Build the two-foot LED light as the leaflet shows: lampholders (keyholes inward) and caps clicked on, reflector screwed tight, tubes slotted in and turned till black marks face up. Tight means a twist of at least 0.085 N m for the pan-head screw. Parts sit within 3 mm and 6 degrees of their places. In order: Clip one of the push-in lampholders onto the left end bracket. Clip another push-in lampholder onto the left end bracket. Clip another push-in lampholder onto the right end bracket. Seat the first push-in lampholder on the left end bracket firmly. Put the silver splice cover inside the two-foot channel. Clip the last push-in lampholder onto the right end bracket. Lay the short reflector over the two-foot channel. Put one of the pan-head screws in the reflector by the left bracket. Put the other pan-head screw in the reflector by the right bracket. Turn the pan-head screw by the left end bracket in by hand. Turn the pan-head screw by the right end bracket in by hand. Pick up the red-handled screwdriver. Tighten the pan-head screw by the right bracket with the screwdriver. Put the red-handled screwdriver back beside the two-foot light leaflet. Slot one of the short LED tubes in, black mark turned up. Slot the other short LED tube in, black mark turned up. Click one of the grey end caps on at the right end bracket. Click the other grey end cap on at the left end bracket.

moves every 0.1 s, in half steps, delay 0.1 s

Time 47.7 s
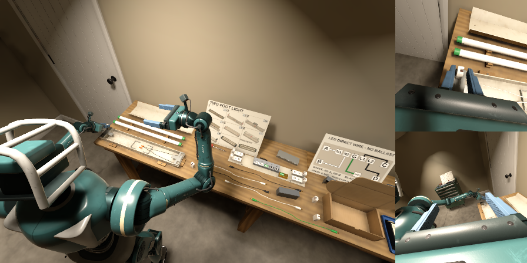C550 R454629382406511531533516593110e509694339 L335742470529567569592501461036e296709360

L585480438500530500500
L593496436498532500500
L597502436498532500500
L597502434500534498500
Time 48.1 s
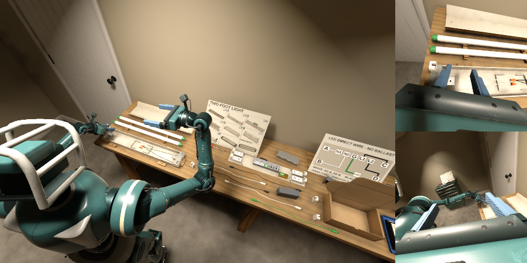C550 R454629382406511531533516593110e509694339 L353738457543567561582501442045e295710358

L595500434500534498500
L595500434500532500500
L593500436498532500500
L595500434498534500500
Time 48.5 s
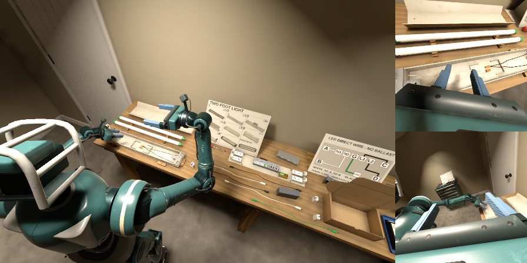C550 R454629382406511531533516593110e509694339 L374739443556567549566500425045e298713358

L593498434500532500500
L593500432500532500500
L593500434500532498500
L591500436498532498500
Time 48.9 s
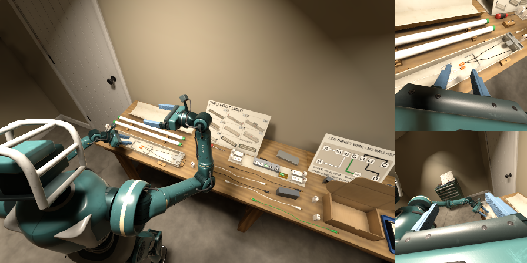C550 R454629382406511531533516593110e509694339 L394739429566567534546500411045e304715360

L593498434498534500500
L593498434500534500500
L591500432500532500500
L589500434500532500500
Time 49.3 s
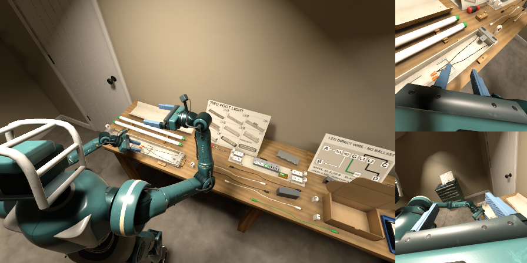C550 R454629382406511531533516593110e509694339 L413739415572567517523499403045e315716364

L589500432500532500500
L589500434498532500500
L589498434498532500500e574504511
L587498436500532500500
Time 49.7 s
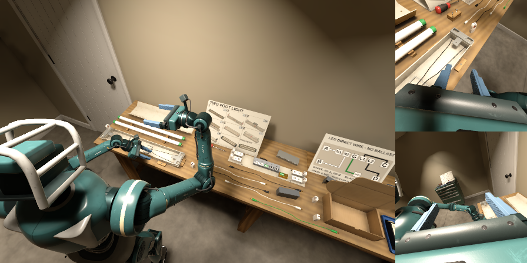C550 R454629382406511531533516593110e509694339 L433739400574567499500499400045e329717368

L583500438500530498500
L572500445500526498500
L554500458500520500500
L535498474500514500500
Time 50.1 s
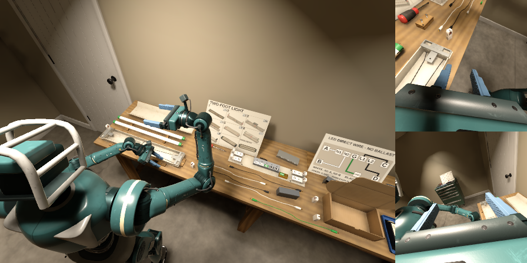C550 R454629382406511531533516593110e509694339 L450739388572567483479499402045e343716369

L517498489
L504500496
hold
hold
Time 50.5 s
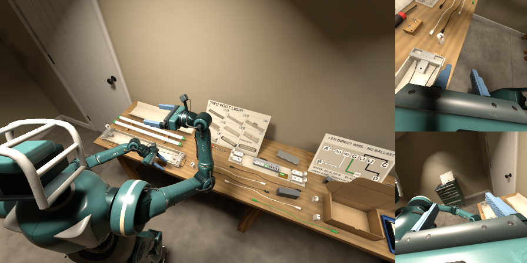C550 R454629382406511531533516593110e509694339 L453739385571567480475498403045e345715369

hold
B500499500
B500497499
B500495499
B500493499
B500491499
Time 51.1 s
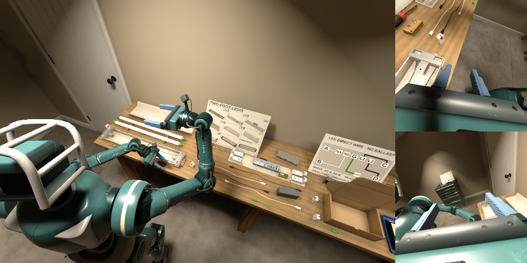C550 R455629382406511531533516593110e511694339 L454739385571567480475498403045e347715369

B500489498
B500487498
B500486497
B500484497
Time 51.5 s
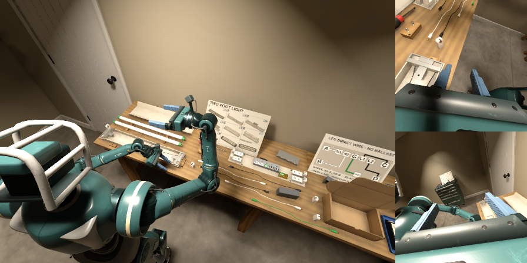C550 R461629381406511532533516593110e517694337 L460739384571567480474498403045e353715369

B500482497
B500480497
B501479496
B501478496
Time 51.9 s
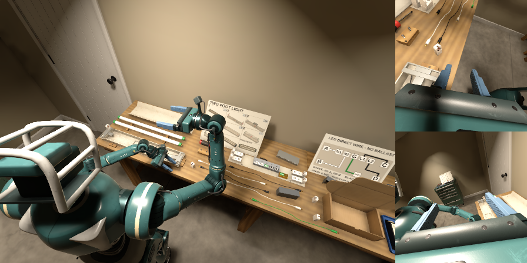C550 R469629380406511533534516593110e525694335 L468739382571567479473498404045e362715368

B500476496
B500474496
B500473495
B500472495
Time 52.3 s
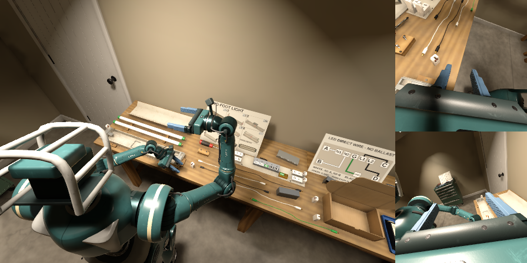C550 R481629377407511534535516592110e537694332 L480739380571567478472499404045e373715367

B500470495
B500468495
B500467494
B500466494
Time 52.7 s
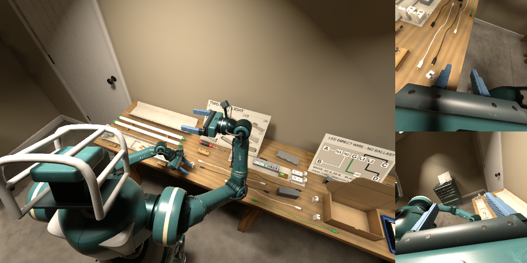C550 R495629375407511536537516592110e551694328 L494739377571567477471498404045e388715366

B500466494
B500464494
B500463493
B500463493
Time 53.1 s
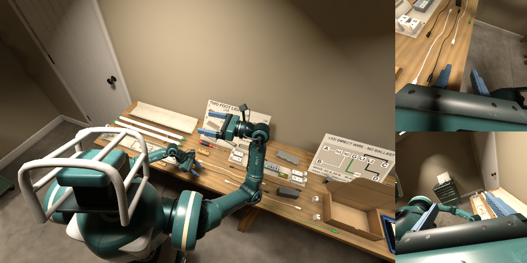C550 R511629371408511537539516591110e566694323 L510739374570567476469498405045e404715364

B500462493
B501461494
B501460493
B500460493
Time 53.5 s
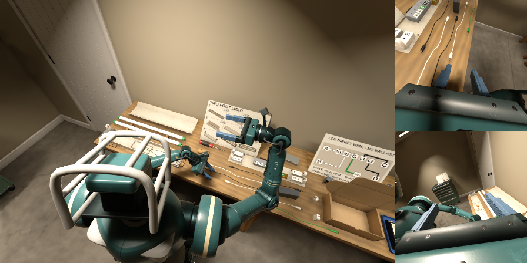C550 R529629367409511539540516590110e583694318 L528739370570567475467499406045e422715362

B500459493
B500459493
B500458493
B500458493
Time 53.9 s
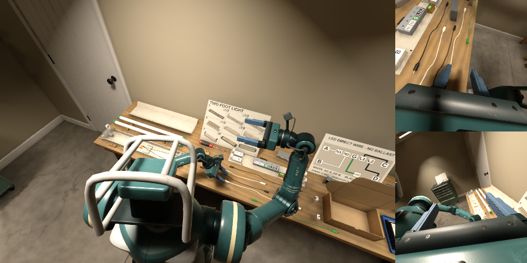C550 R548629362409511541542516589110e601694312 L547739365569567473465498406045e441715359

B500458493
B500458492
B500458492
B500458493
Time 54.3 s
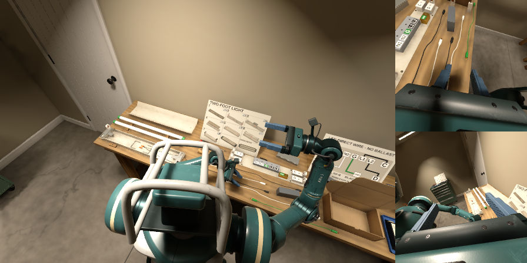C550 R567629356410511543544516588110e619694305 L567739359568567471463498407045e460715356

B500458493
B500460493
B500460493
B500459493
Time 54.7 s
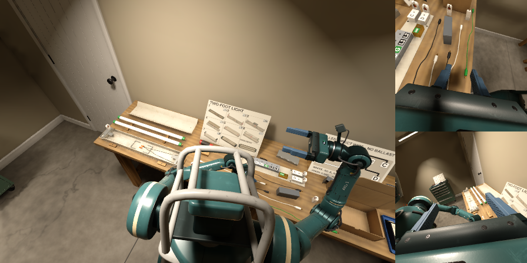C550 R586629350411511545546516587110e637694298 L585739353568567470461498408045e479715353

B501460493
B501461493
B500461493
B500462493
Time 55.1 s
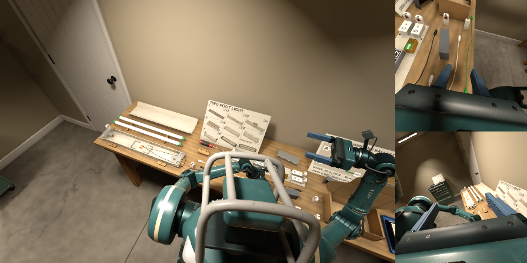C550 R604629344412511547548516586110e654694291 L603739347567567469459498409045e497715349

B500463494
B500465494
B500465494
B500466494
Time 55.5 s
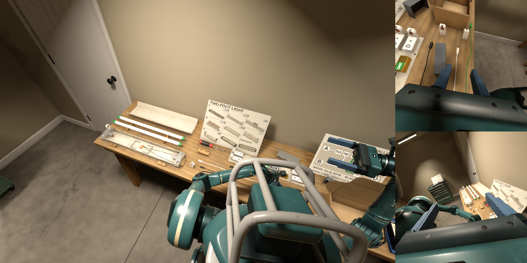C550 R620629338413511548550516585110e669694285 L620739341567567467457498410045e513715345

B500467494
B500469495
B500470495
B500471495
